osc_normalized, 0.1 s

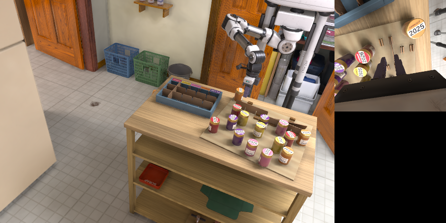R 625 -121 962, 0 -1 -100, -99 13 0, 22. Base. Camera 1989 -33 1783, -74 -30 -60, -42 91 6

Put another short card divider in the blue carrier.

[-0.009, 0.046, -0.018, 0.004, -0.003, -0.009, 0.59, 0.000, 0.000, 0.000]
